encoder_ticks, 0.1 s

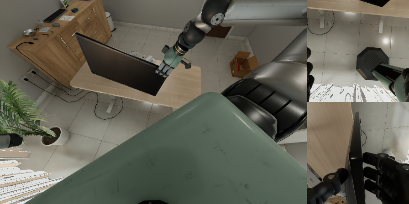R joints -9 105 14 138 -56 7 14, 431 -289 1228, 34 29 -89, -67 74 -2, 20, tips 0 -23 144, 23 15 146, 0 15 146, -23 15 146. L joints 25 126 44 140 -49 64 -123, 272 173 1499, 29 -30 -91, -70 -71 1, 126, tips 0 76 145, 23 -74 147, 0 -74 147, -23 -74 147. Torso joints 928. Camera 105 -34 1636, 40 -25 -88, -53 -85 0
1950,3242,2204,3621,1415,2125,2210,20,0,-23,144,23,15,146,0,15,146,-23,15,146,2338,3486,2544,3638,1495,2776,645,126,0,76,145,23,-74,147,0,-74,147,-23,-74,147,928

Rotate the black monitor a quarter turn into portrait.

1912,3131,2178,3619,1382,2032,2129,5,0,-10,140,23,7,143,0,7,143,-23,7,143,2337,3488,2544,3636,1495,2776,644,126,0,76,145,23,-74,147,0,-74,147,-23,-74,147,928
